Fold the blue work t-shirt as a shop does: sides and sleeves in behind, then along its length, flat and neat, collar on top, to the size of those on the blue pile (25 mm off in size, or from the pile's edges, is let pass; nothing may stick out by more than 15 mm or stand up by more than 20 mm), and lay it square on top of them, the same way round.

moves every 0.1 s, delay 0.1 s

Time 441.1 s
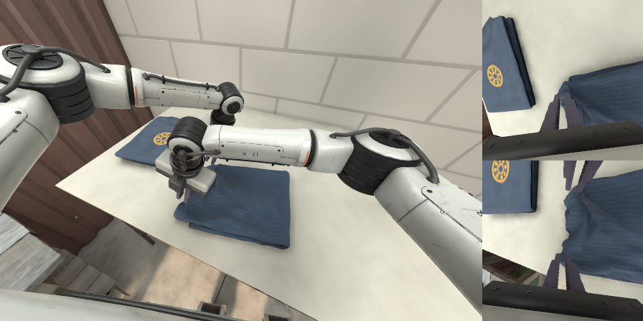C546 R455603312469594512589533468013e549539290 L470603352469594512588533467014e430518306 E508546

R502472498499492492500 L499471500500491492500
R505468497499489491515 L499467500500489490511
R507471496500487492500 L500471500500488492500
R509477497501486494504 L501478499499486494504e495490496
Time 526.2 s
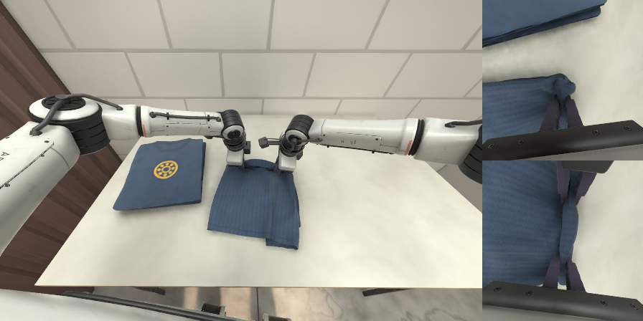C546 R535619354498594535515466593014e590531284 L500618359512594533510466593015e426535307 E508546

hold
L499507498499500500508
hold
hold
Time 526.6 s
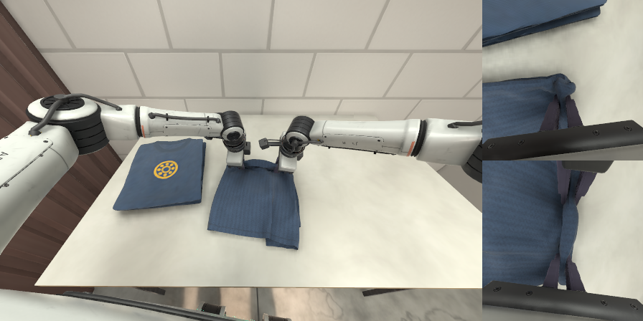C546 R535619354498593535515465593014e590531284 L500618359512593534510465593015e426535307 E508546

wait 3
R500506498499500500493 L499507498499500501490
R500506498499500500493
R501506499499500500493
L499506499499499500495
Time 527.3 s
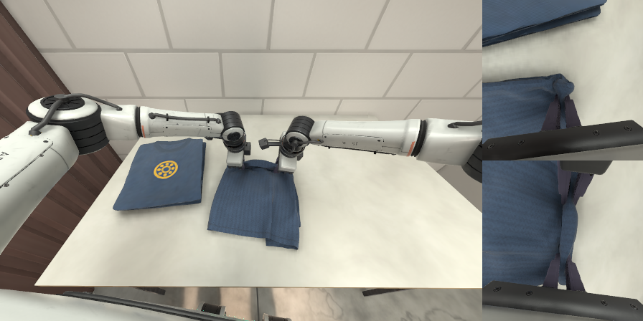C546 R535619354498593536515465592013e590531284 L500618359511594533511465593011e426535307 E508546

R500506499499500500495 L499506499499499500495
R501505498499500500495 L498506499499500500495
R501505498499500500495
hold
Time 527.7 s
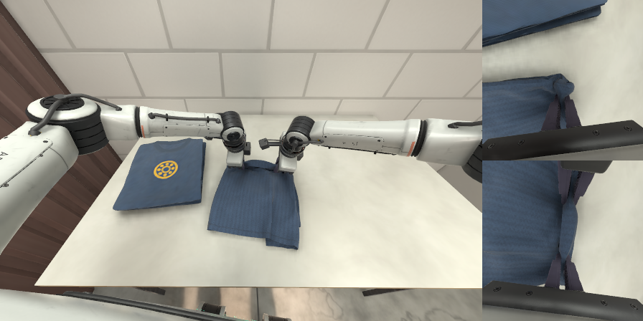C546 R535619354498594535515465593009e590531284 L500618358512594533511466593011e426535307 E508546

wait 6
R501499499 L498500500
R501492498500500499500 L498493500501500501500
R501482498501500499500 L498484500
R501473498502499499500 L499475499502501500500
